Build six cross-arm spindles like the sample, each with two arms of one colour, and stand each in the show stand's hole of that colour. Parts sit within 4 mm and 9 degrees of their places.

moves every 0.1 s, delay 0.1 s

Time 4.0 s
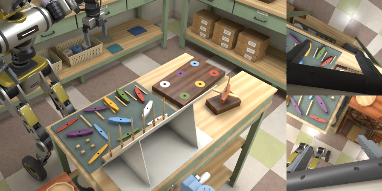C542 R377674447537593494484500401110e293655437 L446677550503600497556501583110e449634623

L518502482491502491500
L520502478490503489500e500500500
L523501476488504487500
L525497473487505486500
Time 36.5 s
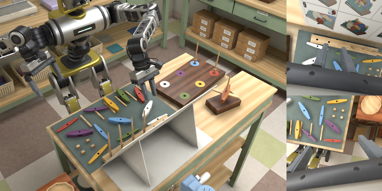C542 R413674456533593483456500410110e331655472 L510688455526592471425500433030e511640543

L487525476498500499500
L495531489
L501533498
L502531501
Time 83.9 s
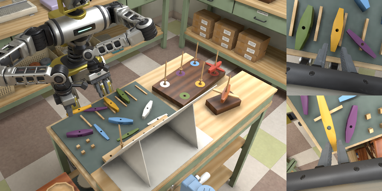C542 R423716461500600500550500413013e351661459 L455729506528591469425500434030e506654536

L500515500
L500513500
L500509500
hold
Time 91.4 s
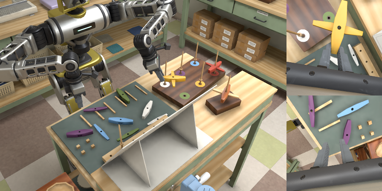C542 R434705464500600500548500412026e363655455 L527699502542591500500500400017e531641568

L527493510500488499500
L527492511500488499500
L527492511500487500500
L527493511500487500500
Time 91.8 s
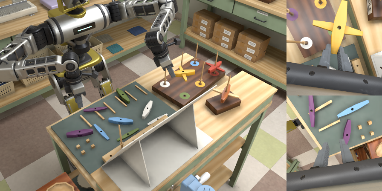C542 R434705464500600500548500412026e363655455 L539696506542590507518500402017e533641572

L527493511500488500500e501496506
L527492512500488499500
L527492512500488499500
L527493512500488500500
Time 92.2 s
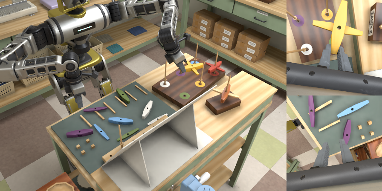C542 R434704464500600500548500412026e363655455 L550693511540590515536500407017e533640575

L527493511500488500500
L526494511500488500500
L525495511500488499500
L526496511500488499500
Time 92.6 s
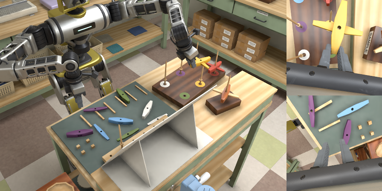C542 R434705464500600500548500412026e363655455 L562690516536591522553500415017e534640576

L526497511500488500500
L525500510500488500500
L520505508500491499500
L513509506500494499500
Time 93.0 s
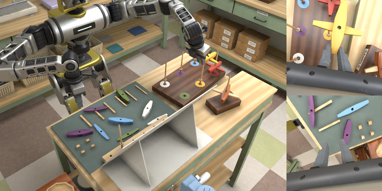C542 R434705464500600499548500412026e363655455 L573689521531591528567500426017e534642574

L506507503
L502502501500499500500
hold
hold
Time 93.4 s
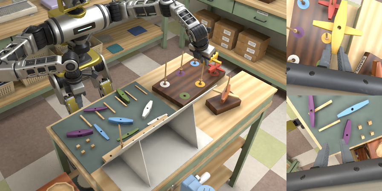C542 R434705464500600500548500412026e363655455 L577691523530590530571499430017e534643574

hold
L492500502
L484501504
L483503505501500500500
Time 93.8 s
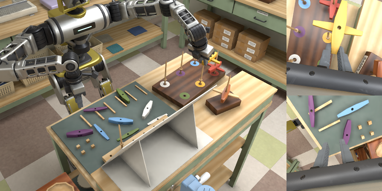C542 R434705464500600500548500412026e363655455 L574691523530590530571499430017e534643574

L487505505501500501500
L493508503
L498511501
L500512499
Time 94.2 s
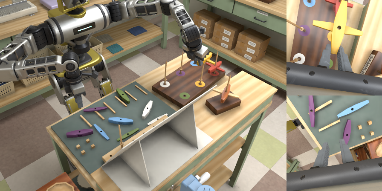C542 R434705464500600500548500412026e363655455 L570694525530590530571500430017e535643578

L500513499
L500514496
L500517494
L500523500
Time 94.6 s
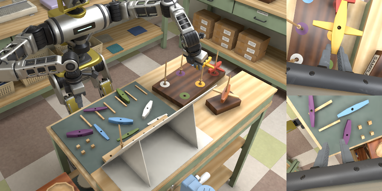C542 R434704464500600499548500412026e363655455 L570700524530590531571500430017e536646577

L500530508
L500532508
L500532502
L500529499e500509496
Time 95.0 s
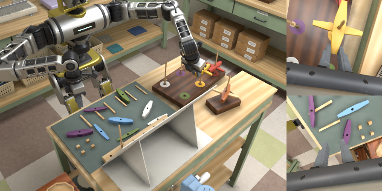C542 R434704464500600499548500412026e363655455 L570712526530590531571500430017e537651578

L500525499
L500518500
L500512500
hold
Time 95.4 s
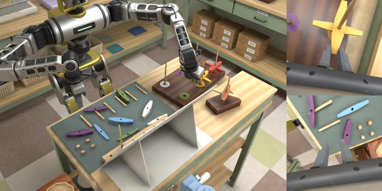C542 R434705464500600500548500412026e363655455 L570722525530590531571500430017e537655577

hold
hold
L500500500
hold
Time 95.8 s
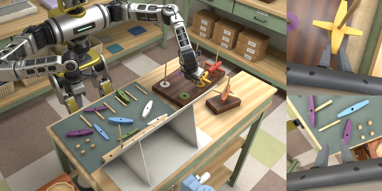C542 R434705464500600500548500412026e363655455 L570723525530590531571500430017e537655576

L500500500500500500513
hold
hold
hold
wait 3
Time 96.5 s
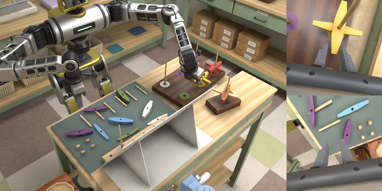C542 R434705464500600500548500412026e363655455 L570723525530590531571500430030e537655576

hold
R498502497501502498500 L500493499
R494504493502504494500 L499480499
R490507488504506490500 L493472492500505500500
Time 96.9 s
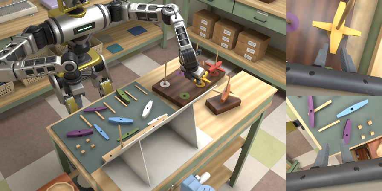C542 R434705463502600501546500411026e362655455 L570721525530590531571500430030e537655576

R487509485505508486500 L484473482500512499500
R486511483505510485500 L478479474501516499500
R486511482505510485500 L476485471501518499500
R486510482506510484500 L476490471500519499500
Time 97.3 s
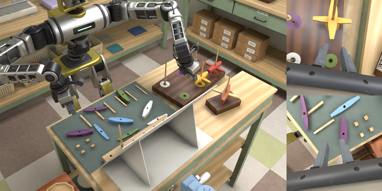C542 R428709457522597506535498406026e347659461 L563710517536590525558500418030e536650575

R486510482506510484500 L476491471500519498500
R487508484505509486500 L475491470500518498500
R490507486504507489500 L475493470500518499500
R493504491502504493500 L476493471500518499500
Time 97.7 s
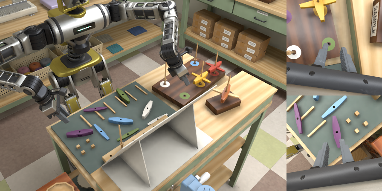C542 R423713450544589509521500402026e332662470 L552706504543589514533499406030e533647568

R497502496 L475493471501519499500
L474493470501519499500e489493484
L475493470500518499500e488492483
L475492470499518498500
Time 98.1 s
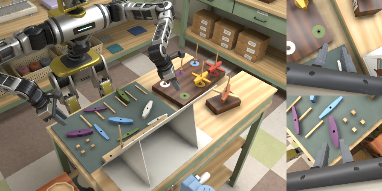C542 R422714448548587509519500402026e329662472 L541704491547588502505500400030e529645561

L474492470500518498500
L474493470500519499500
L474493470500519499500
L475493471499518499500
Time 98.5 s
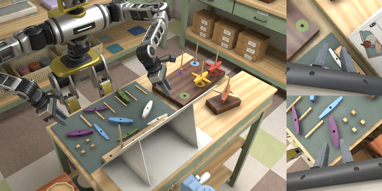C542 R422714448548588509519500402026e330662472 L530700478548587489478500402030e524643554

L474493471499518499500
L474493471499519499500
L473492470499519499500
L473492470499518499500
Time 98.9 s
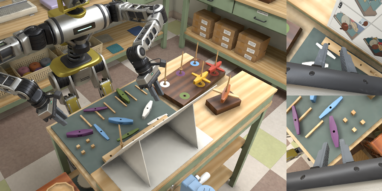C542 R422714448547588509519500402026e330662472 L519697466544586475452500412030e518643548

L473493470499518499500
L473493470499519499500
L473493471499519499500
L472492471498518499500
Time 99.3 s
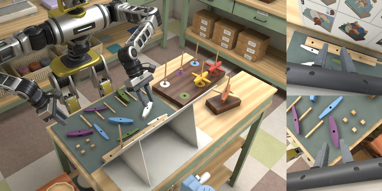C542 R422714448547588509519500402026e330662472 L508694453537585463430500429030e512643542

L472492471498518499500
L472492471499519500500
L472494471499519500500
L472495471498518499500
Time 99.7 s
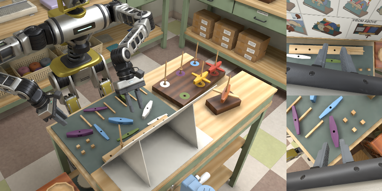C542 R422714448547588509519500402026e330662472 L496690440526584453413499451030e504645536

L472496471498518499500
L475502474499517499500
L479513479499514499500
L486523485499510499500
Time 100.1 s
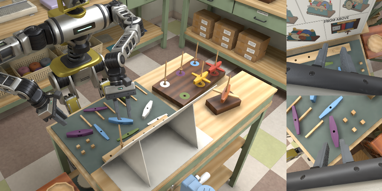C542 R422714448547588509519500402026e330662472 L485691429514583447403500474030e492649529

L494530493
L499532499
L501530500
L500522500
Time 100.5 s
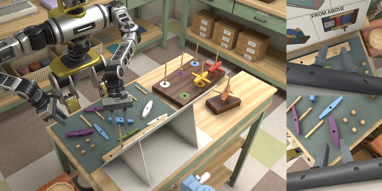C542 R422714448547588509519500402026e330662472 L482703426511583445402500480030e489656527

L500510500
hold
hold
L500500500
L500500500500500500470
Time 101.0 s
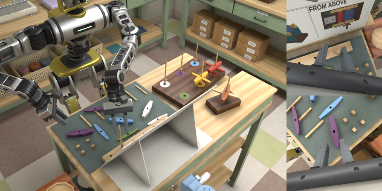C542 R422714448548588509519500402026e330662472 L482707426511583445402500480030e489659527

hold
hold
hold
R500507500500500500505 L500493500
